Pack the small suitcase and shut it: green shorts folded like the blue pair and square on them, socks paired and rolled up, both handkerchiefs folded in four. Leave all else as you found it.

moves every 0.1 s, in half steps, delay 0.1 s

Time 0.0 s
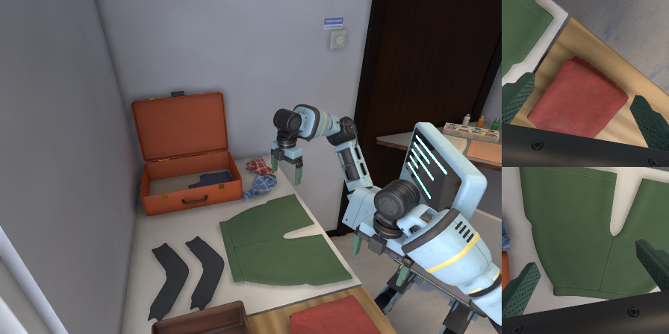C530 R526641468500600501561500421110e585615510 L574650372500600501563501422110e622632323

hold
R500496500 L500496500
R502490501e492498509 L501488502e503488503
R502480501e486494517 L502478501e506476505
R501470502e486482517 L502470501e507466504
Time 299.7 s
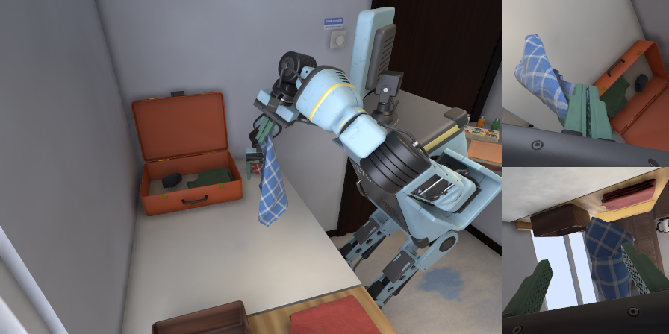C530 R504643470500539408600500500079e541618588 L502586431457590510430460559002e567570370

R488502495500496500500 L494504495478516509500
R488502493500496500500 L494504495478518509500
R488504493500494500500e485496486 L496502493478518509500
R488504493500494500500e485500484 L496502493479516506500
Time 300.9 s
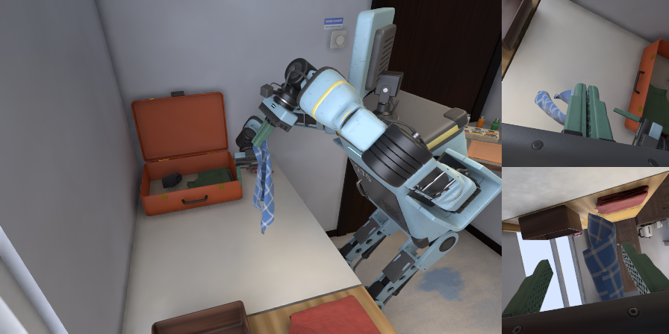C530 R496645465512540409599500513079e533620579 L499588428441579487464488593002e568568371

R491502490500496500500 L494504495479516506500
R492502494500496500500 L494502495481514506500e508492498
R493502496500496500500 L497502497487510504500
R497500497
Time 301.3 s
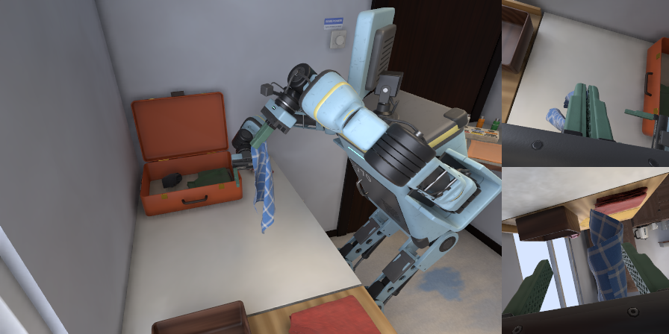C530 R494645464515540410599500516079e531621577 L498589427436575483474500597002e569567371

L500500500
hold
hold
hold
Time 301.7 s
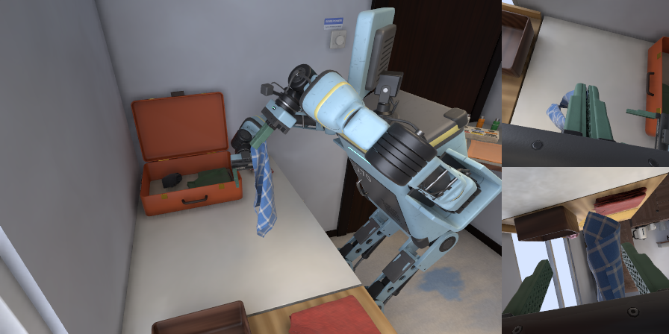C530 R494645464515540410599500517079e530621576 L498589427436575483475500597002e569567371

hold
hold
hold
hold
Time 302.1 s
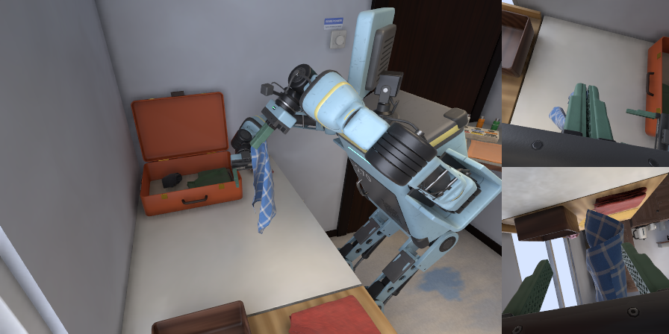C530 R494645464515540410599500517079e530621576 L498589427436575483475500597002e569567371

hold
hold
hold
hold
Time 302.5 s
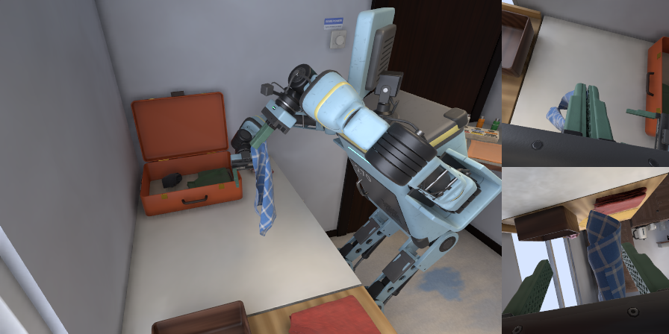C530 R494645464515540410599500517079e530621576 L498589427436575483475500597002e569567371

hold
hold
hold
hold
